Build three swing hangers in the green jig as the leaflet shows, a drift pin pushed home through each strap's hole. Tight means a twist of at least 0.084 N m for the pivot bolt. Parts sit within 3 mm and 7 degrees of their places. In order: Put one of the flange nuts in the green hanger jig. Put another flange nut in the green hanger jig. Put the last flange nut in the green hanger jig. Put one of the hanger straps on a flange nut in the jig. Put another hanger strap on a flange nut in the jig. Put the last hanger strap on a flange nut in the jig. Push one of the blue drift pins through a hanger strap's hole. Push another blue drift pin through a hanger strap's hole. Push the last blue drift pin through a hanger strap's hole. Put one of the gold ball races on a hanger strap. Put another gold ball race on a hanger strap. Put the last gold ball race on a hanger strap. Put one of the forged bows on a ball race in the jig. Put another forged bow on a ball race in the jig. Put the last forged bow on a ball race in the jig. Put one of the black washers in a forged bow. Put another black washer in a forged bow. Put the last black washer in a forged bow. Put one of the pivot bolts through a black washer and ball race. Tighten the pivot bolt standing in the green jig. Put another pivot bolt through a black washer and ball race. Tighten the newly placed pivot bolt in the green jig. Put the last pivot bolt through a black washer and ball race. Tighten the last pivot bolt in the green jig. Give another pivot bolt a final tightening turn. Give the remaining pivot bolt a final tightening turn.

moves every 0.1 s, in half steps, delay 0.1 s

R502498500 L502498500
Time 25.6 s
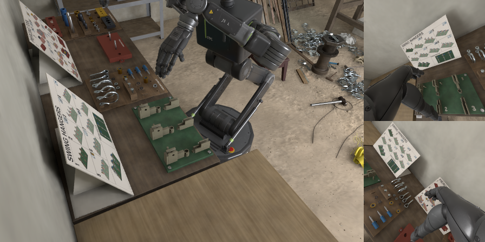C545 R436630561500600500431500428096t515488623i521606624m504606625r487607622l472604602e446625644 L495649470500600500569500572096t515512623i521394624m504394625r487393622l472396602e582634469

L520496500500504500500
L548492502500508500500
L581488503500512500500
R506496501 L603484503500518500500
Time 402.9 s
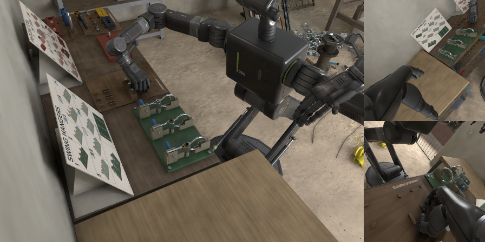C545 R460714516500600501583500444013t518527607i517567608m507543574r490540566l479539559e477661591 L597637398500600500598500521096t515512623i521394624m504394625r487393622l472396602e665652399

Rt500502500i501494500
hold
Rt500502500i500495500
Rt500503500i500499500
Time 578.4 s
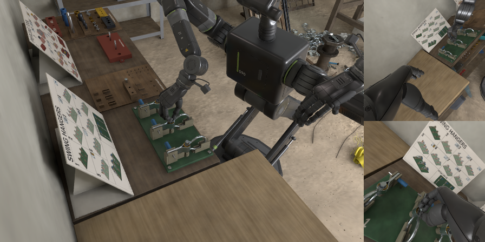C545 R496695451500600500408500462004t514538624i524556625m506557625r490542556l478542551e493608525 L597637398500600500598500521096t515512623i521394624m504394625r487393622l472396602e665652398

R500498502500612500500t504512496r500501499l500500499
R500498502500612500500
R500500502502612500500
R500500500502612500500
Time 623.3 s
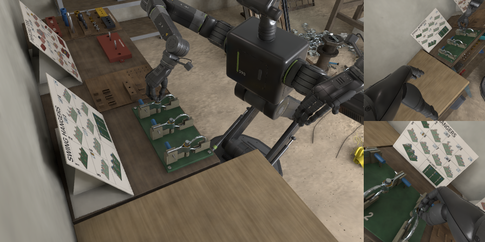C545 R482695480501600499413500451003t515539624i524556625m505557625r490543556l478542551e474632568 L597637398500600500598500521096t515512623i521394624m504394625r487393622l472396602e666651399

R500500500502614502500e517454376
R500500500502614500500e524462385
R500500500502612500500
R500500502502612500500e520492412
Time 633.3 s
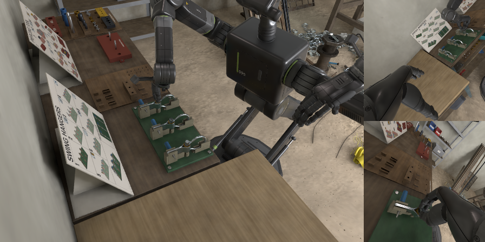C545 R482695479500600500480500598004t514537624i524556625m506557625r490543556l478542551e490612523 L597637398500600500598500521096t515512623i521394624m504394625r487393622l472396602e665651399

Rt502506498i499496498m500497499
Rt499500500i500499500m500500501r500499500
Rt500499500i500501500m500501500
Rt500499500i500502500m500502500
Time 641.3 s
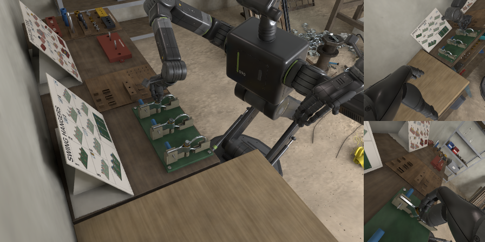C545 R482695479500600501454499589003t514537624i524555625m505555625r490542556l478542551e483619528 L597637397500600500598500521096t515512623i521394624m504394625r487393622l472396602e666651399

R498498502500548498500t504513496i498491497m500495498r500501500e549456466
hold
hold
R500500502498500500500t503511496
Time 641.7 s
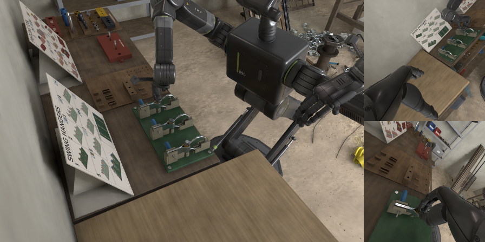C545 R482695479500600501480499598003t515537624i524555626m505555625r490543556l478542551e491612522 L598637397500600500598500521096t515512623i521394624m504394625r487393622l472396602e665651399

Rt503508497i498492497m501497498
R500498502m501497499
hold
Rt502506498i498495498m500498499
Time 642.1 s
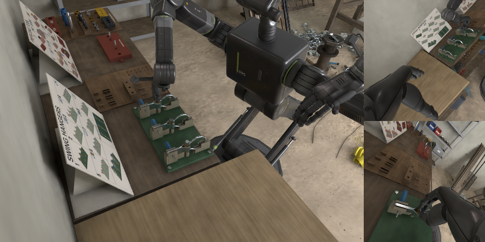C545 R482695479500600500480500598004t515536624i525555626m506556625r490543556l478542551e491612522 L597637398500600500598500521096t515512623i521394624m504394625r487393622l472396602e665651399

Rt500502500i499499500m500499500
Rt500499500i500501500m499501500
Rt500499500i500501500m500502500
Rt500498500i500502500m500502500
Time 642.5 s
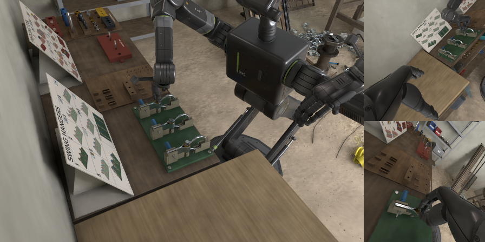C545 R482695479500600500480500598006t514535624i525556626m506556625r490543556l478542551e491612522 L597637398500600500598500521096t515512623i521394624m504394625r487393622l472396602e665651399

Rt500498500i500503500m500503500
Rt500495500i500507500m500506500r500499502l500499501
Rt501497500i500507499m500507500r500498504l501497503
Ri499504499m500504500r500499503l501498505
Ri499501500r500499506l500499503
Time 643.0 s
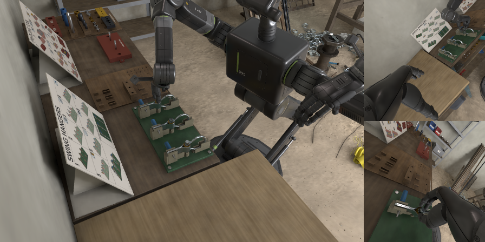C545 R482695479500600500480500598017t515531624i525563626m506562625r490542558l478540552e491612522 L597637398500600500598500521096t515512623i521394624m504394625r487393622l472396602e665651399

Rl500500502
R500494502r500499505l500500502
R500492504500486500500i500499500r500500502
R500490504500448500500r500500502
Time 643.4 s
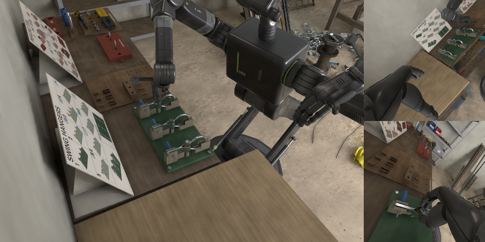C545 R482695479500600500480500598018t515531624i524564626m506564625r490540564l478539556e491612522 L597637398500600500598500521096t515512623i521394624m504394625r487393622l472396602e665651399

R502494504500410500500l500500502e507476530
R502494504500392500500e494484547
R502494504500390500500e474502565
R500496504500388500500l501500501e453528582
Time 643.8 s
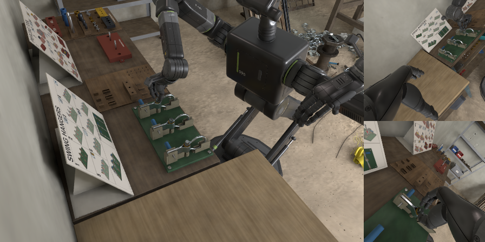C545 R482694479500600500434500575018t515531624i524563626m506564625r490540566l478539558e491609528 L598637398500600500598500521096t515512623i521394624m504394625r487393622l472396602e666651399

R500496504498388500500l501500501
R500498504498390500500e453548602
R500496504500390500500
R501500506500390500500
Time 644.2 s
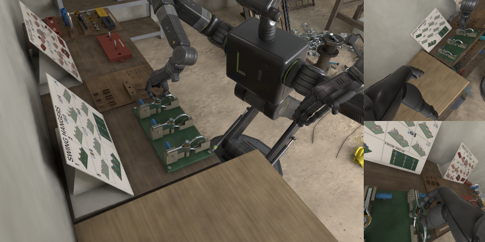C545 R482693480500600500400500505018t515531624i524563626m506564625r490540566l479539559e482615547 L597637398500600500598500521096t515512623i521394624m504394625r487393622l472396602e665651399

R500498504498390500500
R498498504498394500500e492560615
R498498504500398498500
R498500504500406498500
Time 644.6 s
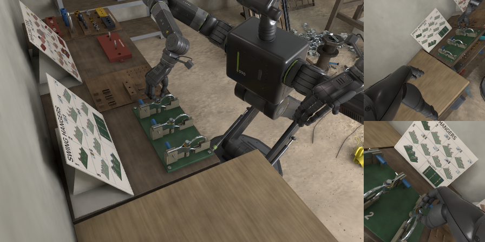C545 R482693480500600501425500434018t515531624i524563626m506564625r490540566l479539559e477627570 L597637398500600500598500521096t515512623i521394624m504394625r487393622l472396602e666651399

R496500502498414498500
R496500500498418498500
R496498500500418498500
R498498502500418500500
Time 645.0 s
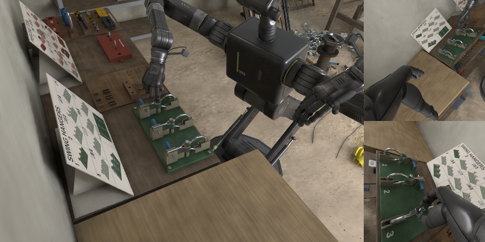C545 R482694480500600501477501403018t515531624i524563625m506564625r490540566l479539559e477637582 L597637398500600500598500521096t515512623i521394624m504394625r487393622l472396602e666651399

R498498502498414500500
R498500500500410500500
R498500500500406498500e477516446
R500498500500398498500
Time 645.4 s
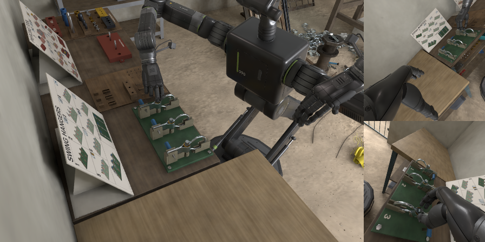C545 R481693480500600501536501407018t515531624i524563625m506564625r490540566l479539559e474643579 L597637398500600500598500521096t515512623i521394624m504394625r487393622l472396602e666651399

R500498500498392500500e476508414
R500500498498388500500
R500500498500388500500e487498397
R500498500500388500500
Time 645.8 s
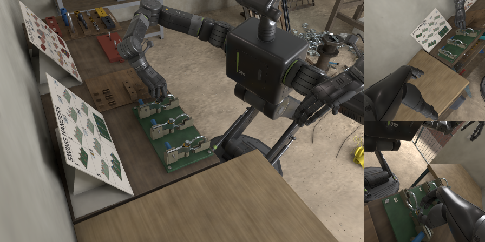C545 R481694480500600500590500456018t515531624i524563625m506564625r490540566l479539559e469645563 L597637398500600500598500521096t515512623i521394624m504394625r487393622l472396602e665652399

R502500502500388500500
R500504502502388502500e505498401
R500504500502388502500
R500502500500386502500e521464420
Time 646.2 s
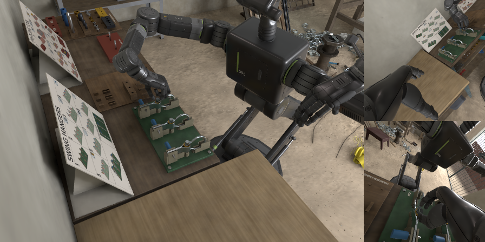C545 R481694480501600499595499532018t515531624i524563625m506564625r490540566l479539559e469645543 L597637398500600500598500521096t515512623i521394624m504394625r487393622l472396602e666651399

R500502500500402502500t500503500i500496500m500497500e527446439
R500500504500442504500t500504500i500495500m500496500
R500502504500478502500i500494500m500496500e509482485
Rt500504500i500494500m500496500
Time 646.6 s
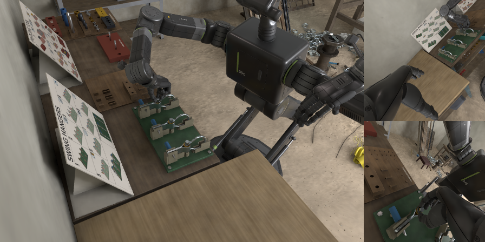C545 R482695479500600500557500583013t515533624i524560626m506562625r490540566l479539559e473638532 L598637397500600500598500521096t515512623i521394624m504394625r487393622l472396602e666651399

Ri500494500m500496500
R500498502500504500500t500499500i500494499m500495500
R500498502500520502500t500504499i499497499m500499499
R500500504500554502500t501510497i498497498m500497498r500500497l500500498
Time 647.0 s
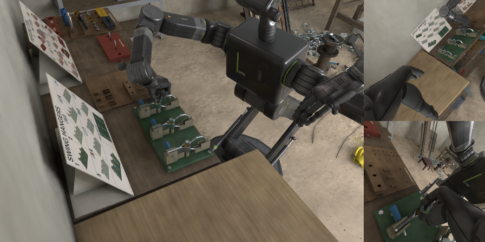C545 R481695479501600500556500583007t515534625i525555626m506558626r490540566l479539559e473637531 L597637398500600500598500521096t515512623i521394624m504394625r487393622l472396602e665651399

R498500504500586500500t502516495i498496498m500496497e490502541
R498500504500602500500t502514495i499495497m500494497r500500497l501500497
R498498504498610500500i499493498m500493497r500500497e489498579
R501500506498612500500t502512496i498492497r500500497l501501498
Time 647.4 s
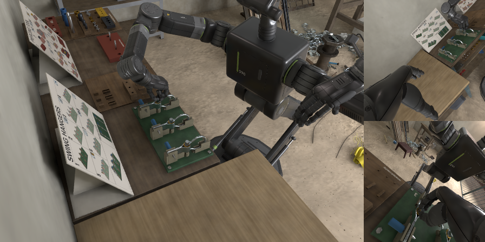C545 R481695479500600501589500545005t515537624i524555625m506559625r490540563l479539557e472638539 L597637398500600500598500521096t515512623i521394624m504394625r487393622l472396602e666651399

R501498506498612500500r500500497l500500498e495516603
R501498506500612500500r500500497l500500498
R500498504498610500500
R500498504498612500500t504512496r500501497l500501498e521490601
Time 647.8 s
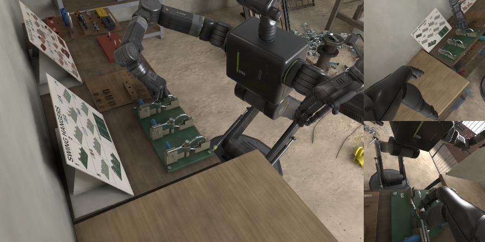C545 R481695480500600501595501468004t514538623i524554625m506558625r490540560l479540554e470640558 L597637398500600500598500521096t515512623i521394624m504394625r487393622l472396602e666651399

R502498504498610500500
R502498504498602500500
R502498504498592502500r500501499l500501498e527474552
R502498502498584500500
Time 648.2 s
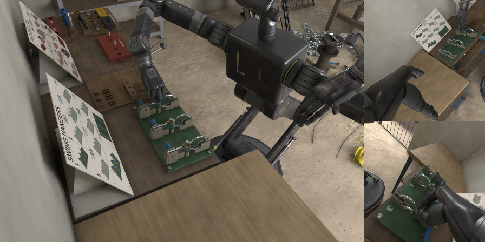C545 R481695480500600501547501412004t514537624i524554625m506558625r490541557l479540552e475638576 L597637398500600500598500521096t515512623i521394624m504394625r487393622l472396602e665652399

R502498502500578500500
R502500502500574500500r499501499e517466507
R502500502500572500500e504490500
R502500502500576500500e493506489
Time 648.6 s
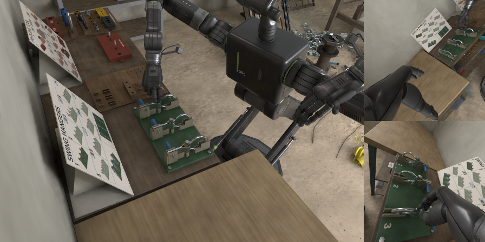C545 R482695480500600500493500400004t514537624i524554625m506558625r490542556l478541551e479631581 L597637398500600500598500521096t515512623i521394624m504394625r487393622l472396602e666651399

R500498500500578500500e484514475
R500500500500588502500e476516452
R500500500500600500500e477498424
R500498500500610500500
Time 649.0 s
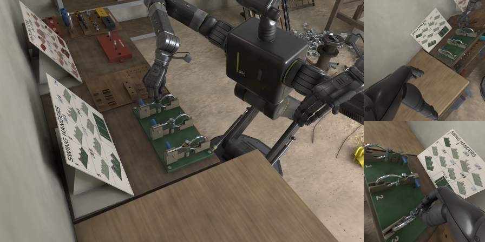C545 R482695480500600500442500419004t514537624i524554625m506558625r490542556l478541551e476633576 L597637398500600500598500521096t515512623i521394624m504394625r487393622l472396602e665651399

R502498498500612500500
R502500498502614500500e509454371
R500500500502612500500e521454378
R500498500502612500500t505512496m499493497r500501500
